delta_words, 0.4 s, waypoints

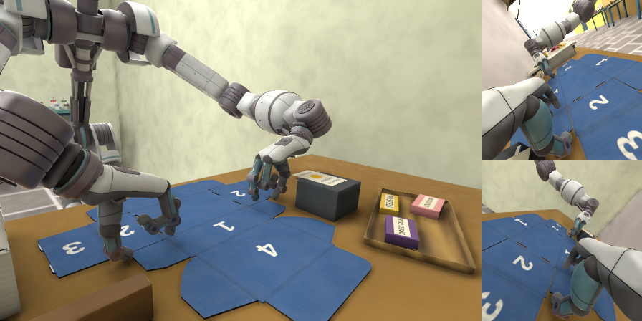R -147 254 424, 14 98 15, 68 -20 71, 39, tips 23 17 145, 22 99 146, 8 54 93. L 74 253 657, -15 98 -15, 68 21 70, 39, tips 23 -17 145, 22 -99 146, 8 -55 93. Base. Camera 276, 1 24 97, 100 -4 0

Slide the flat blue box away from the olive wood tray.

R down 4 away 1 tipaway 0 open 1t500500500i500500500m500500500 L left 1 down 5 tipaway 0 open 1t499501501m500500499 B500500500
